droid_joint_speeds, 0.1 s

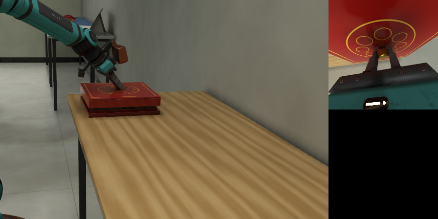R joints -6 -5 120 -34 34 53, 698 0 94, 58 -26 -77, 40 92 0, 29. Camera -533 -1137 458, 78 57 -27, 60 -80 4

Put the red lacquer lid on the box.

[0.00, 0.01, 0.03, -0.03, -0.04, 0.04, 1.00]
